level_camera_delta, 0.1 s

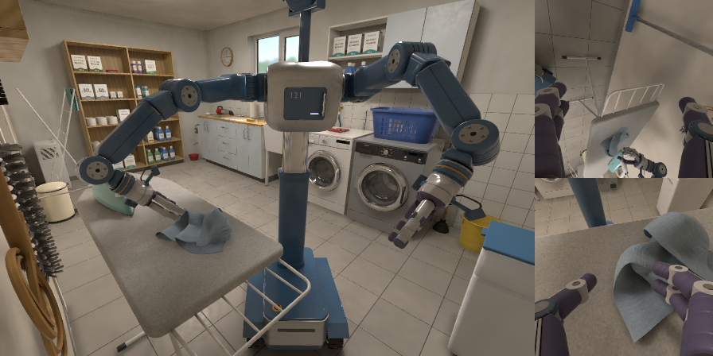R -282 345 673, 60 67 44, 59 0 -81, 65, tips 0 -41 146, 12 40 147, -12 41 147. L 267 285 421, -57 79 -20, -44 -50 -75, 126, tips 0 75 145, 12 -74 147, -12 -74 147. Camera 1296, 0 34 94, 100 0 0

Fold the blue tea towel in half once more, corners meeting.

R512514505503493497499t500499500i500500500m500499500 L500500500500500500500
